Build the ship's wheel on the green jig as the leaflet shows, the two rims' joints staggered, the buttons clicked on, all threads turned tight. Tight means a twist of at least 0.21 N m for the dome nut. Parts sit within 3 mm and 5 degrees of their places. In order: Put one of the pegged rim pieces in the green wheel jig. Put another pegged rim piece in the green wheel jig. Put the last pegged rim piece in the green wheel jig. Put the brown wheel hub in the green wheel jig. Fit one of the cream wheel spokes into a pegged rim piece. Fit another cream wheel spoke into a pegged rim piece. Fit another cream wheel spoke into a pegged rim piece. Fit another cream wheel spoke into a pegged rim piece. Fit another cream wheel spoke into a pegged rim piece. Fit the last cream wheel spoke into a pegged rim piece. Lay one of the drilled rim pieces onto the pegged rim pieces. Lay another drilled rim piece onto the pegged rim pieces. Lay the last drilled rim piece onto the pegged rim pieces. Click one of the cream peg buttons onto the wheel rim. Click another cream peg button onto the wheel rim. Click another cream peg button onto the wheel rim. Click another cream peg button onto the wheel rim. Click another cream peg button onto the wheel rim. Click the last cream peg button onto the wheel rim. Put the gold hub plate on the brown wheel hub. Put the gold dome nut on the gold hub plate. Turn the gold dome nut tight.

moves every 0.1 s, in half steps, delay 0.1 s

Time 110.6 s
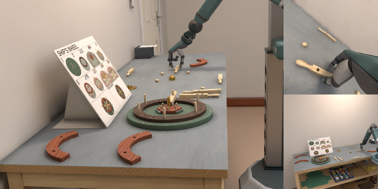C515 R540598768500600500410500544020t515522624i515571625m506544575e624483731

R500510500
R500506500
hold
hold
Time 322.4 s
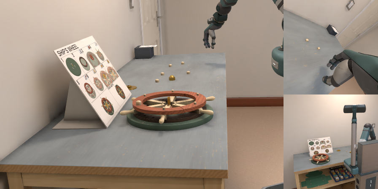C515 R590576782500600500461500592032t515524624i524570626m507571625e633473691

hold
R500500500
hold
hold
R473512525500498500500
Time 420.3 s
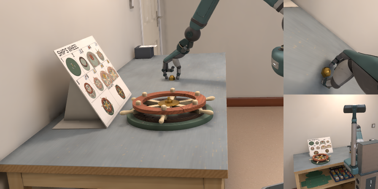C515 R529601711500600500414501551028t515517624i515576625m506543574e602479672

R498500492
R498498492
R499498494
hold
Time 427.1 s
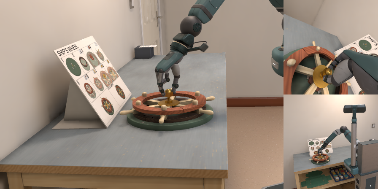C515 R515582568500600500411500455014t515527624i515566626m507545563e602477616

R500508498
R500510498500498500500
R500508500
Rt500509498
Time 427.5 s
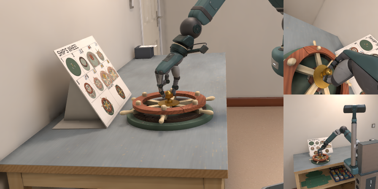C515 R515584568500600501411500454014t515526624i515566626m507545563e601477615

R500504500500500500500
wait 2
R500500500
hold
Rt500507498i501493498
Rt500502500i500498500
Rt500499500i500501500
Rt500497500i500503500
Rt500495500i500505500
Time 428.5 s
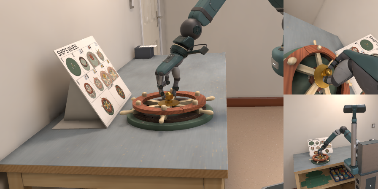C515 R515584568499600501411500454016t514525625i515566626m507545563e601478615

Rt500489500i500512500m500499505
Rt501492500i500510500m500498507
Rt501496500i500506500m500498508
Rm500500506
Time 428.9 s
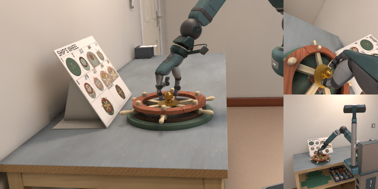C515 R515585568500600501411500454030t515516625i515577626m507543568e601478615

Rm500501504
R500500498m500501503
R492506485
R485510473500500498500
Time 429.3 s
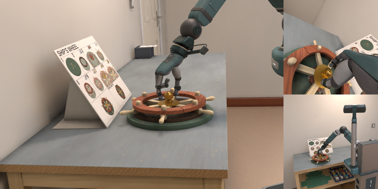C515 R515585567500600501411500454030t515516625i515578626m507543573e601478615

R482508471500498498500
R482502478
R479498483t500504500
R476500487
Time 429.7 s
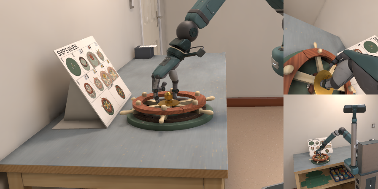C515 R512586562501600501412501453035t516511625i515578626m507543574e598481612

R476500496t498508499
R476498504499502502500t496508499
R476498512499504502500t494508499
R480500518t490506499
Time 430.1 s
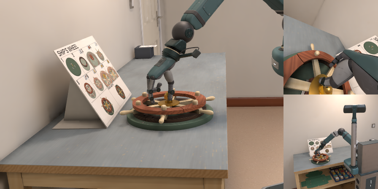C515 R507586561500600500411500454029t523517624i515578626m507543574e596484611

R489502521500502500500t488501499
R498502525500502500500t489496500
R506502523500502500500t492492500
R512502522500502500500t495490501
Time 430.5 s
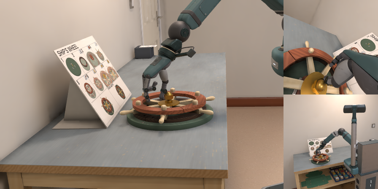C515 R504586566500600500410500457020t512526623i515578626m507543574e595484613

R517502516t499489501
R520502514t502489501
R522500507t504491501
R523500500500498500500t506493501
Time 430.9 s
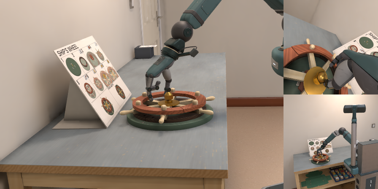C515 R507586569500600500409500457029t508516623i515578626m507543574e596482615

R522500490500496500500t507496501
R517500485500496500500t506499501
R510498481500496500500t504503500
R505498478500496500500t504505500
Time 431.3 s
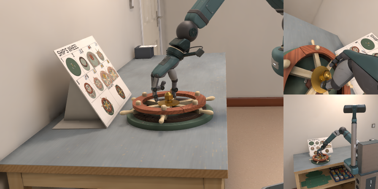C515 R512586566500600500411500455036t514509625i515578626m507543574e599480614

R498500478t502507500
R493500479500498500500t501507500
R485500483t500507500
R481500488t499508500
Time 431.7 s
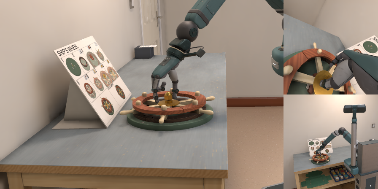C515 R511586562500600500412500453034t517512625i515578626m507543574e598481612

R476500496t498509500
R474500503500502500500
R476500512500504500500t494507499
R482500517t492503499
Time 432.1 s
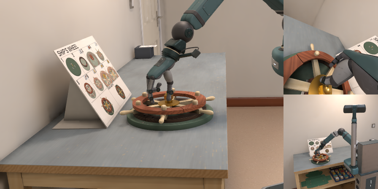C515 R507586561501600500411501454025t522520625i515578626m507543574e596484611

R491502521500502500500t490499499
R498502523500504500500t491495500
R504502526t493492500
R510502524500502500500t496489501
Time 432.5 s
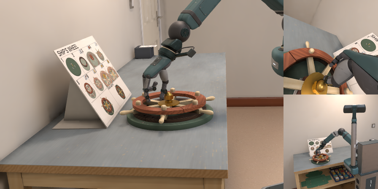C515 R504586565500600500410500457020t513526623i515578626m507543574e595485613

R515502519t499488501
R520502514t502488501
R524502506t504490501
R525502500500498500500t505492501
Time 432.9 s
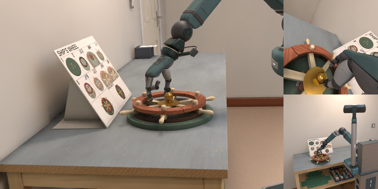C515 R507586569500600500410500457029t509516624i515578626m507543574e596482615

R523502492500496500500t506495501
R519500487500496500500t507499500
R510498481t506502500
R505500480500496500500t502505500
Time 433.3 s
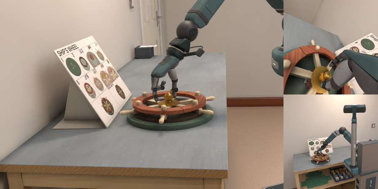C515 R512586566500600500411500455035t515510624i515578626m507543574e599480614

R498502478t500506500
R492500477500498500500t500507500
R485500481t500508500
R479500489t499509500
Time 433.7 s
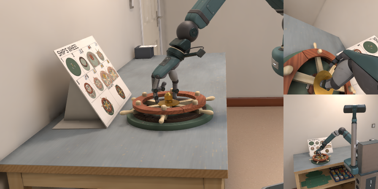C515 R511586562500600500412500453035t516511625i515578626m507543574e598481612

R476500496t498509499
R474500504500502500500t496509499
R478500512500502500500t494507499
R482500517500504500500t492503500
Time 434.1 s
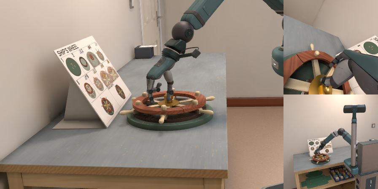C515 R507586561500600500411500454025t521521624i515578626m507543574e596484611

R489502521t491499500
R496502524500502500500t492495500
R504502526500502500500t494492500
R510502524500502500500t497490501
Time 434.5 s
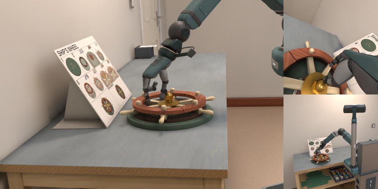C515 R504586565500600500410500456020t513525623i515578626m507543574e595485613

R515502519500502500500t499489501
R520502514t502489501
R524502506500500500500t503490501
R525502500500498500500t505492501
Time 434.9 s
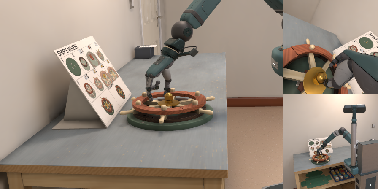C515 R507586569500600500410500457029t509517624i515578626m507543574e596482615

R523500492500496500500t506495501
R520500489t507498500
R522500497t507502500
R525500508t502504500
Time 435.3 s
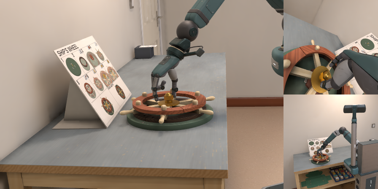C515 R512586567500600500410500455035t515511625i515578626m507543574e599480614

R517500508t499505500
hold
R500500500
hold
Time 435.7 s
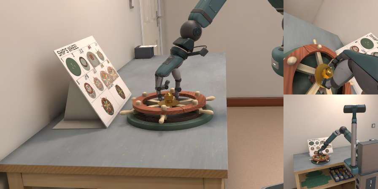C515 R515586568500600500410500455030t515515624i515578626m507543574e600478615

hold
hold
R492500485500498500500
R486500470500496500500
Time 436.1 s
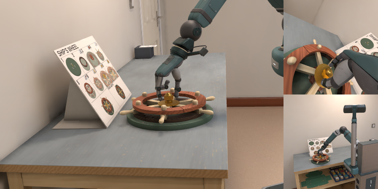C515 R515586568500600500410500455030t515516624i515578626m507543574e601478615

R481500468500496500500
R481500476
R482500484t500504500
R479500489t499507500
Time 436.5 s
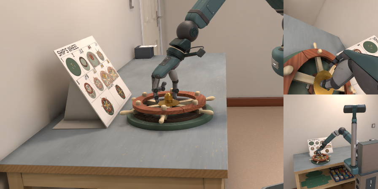C515 R511586562501600500411500453035t517511625i515578626m507543574e598482612

R476500494t498508499
R474500503t496509499
R476500512500502500500t494508499
R480500519500504500500t491505499
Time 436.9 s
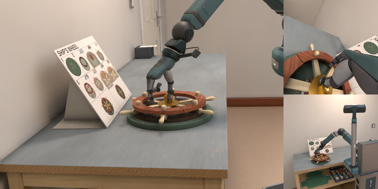C515 R507586561500600500411500454027t521519624i515578626m507543574e596484611

R489502521t490500500
R498502523500502500500t492496500
R504502524500502500500t494493501
R510502524500502500500t497491501
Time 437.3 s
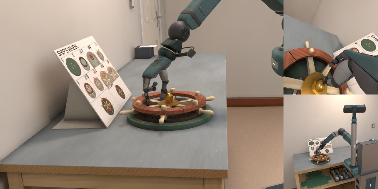C515 R504586565500600500410500457021t512525623i515578626m507543574e595485613

R518502520t499490501
R522500513t501490501
R524500506t503491501
R524500498t505493501
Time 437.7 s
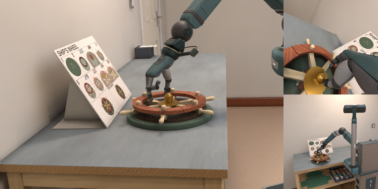C515 R508586569500600500410500457028t509517624i515578626m507543574e596482615

R521500493500498500500t507495501
R517500485500496500500t507497500
R512500481500496500500t507500500
R507500478500496500500t506503500
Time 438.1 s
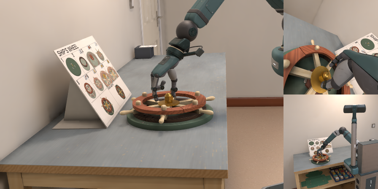C515 R512586566500600500411500455037t514509625i515578626m507543574e599480614

R498500478t504505500
R491500480500498500500t500505500
R486500485t498505500
R481500488t497506500
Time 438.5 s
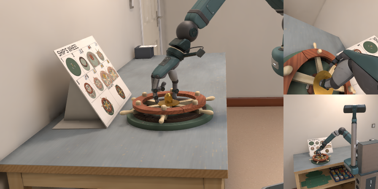C515 R511586562500600500412500453035t518511625i515578626m507543574e598481612

R476500496t496507499
R476500502500502500500t495508499
R478500512500504500500t493507499
R480500518t491505499
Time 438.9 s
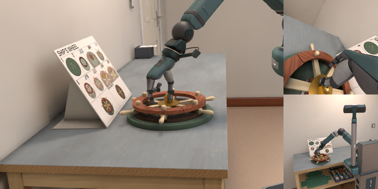C515 R507586561501600500411501454028t521518624i515578626m507543574e596484611

R487500524500502502500t489501500
R496502524500504500500t491496500
R504502524t494494501
R510502524500502500500t497492501
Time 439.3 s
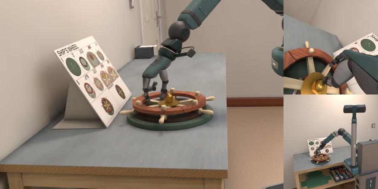C515 R504586565500600500410500457022t512524623i515578626m507543574e595485613

R518502520t499491501
R522502513t501491501
R524500504t503491501
R522500498500498500500t505493501
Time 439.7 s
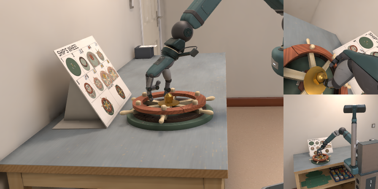C515 R508586569500600500410500457028t508518624i515578626m507543574e596482615

R521500493500496500500t507495500
R517500485t507498500
R512500481500496500500t507500500
R505500478500496500500t505503500
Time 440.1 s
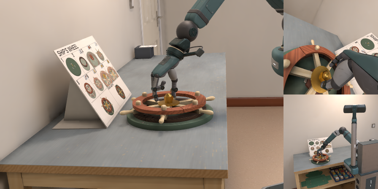C515 R512586566500600500411500455035t514511624i515578626m507543574e599480614

R498500478t503504500
R493498479500498500500t502505500
R485498481t501506500
R481500488t500508500
